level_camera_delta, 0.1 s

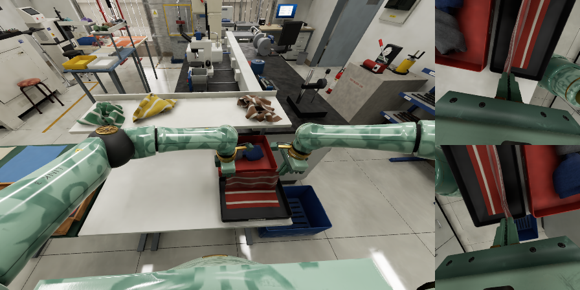R 269 525 323, -11 99 -1, -4 1 100, 2. L 46 526 315, 11 99 0, 5 -1 -100, 2. Base. Head -3 48. Camera 688, 0 74 67, 100 0 0

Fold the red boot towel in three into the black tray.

R500510507500500500498 L500509507500500500498 B500500500 E499500
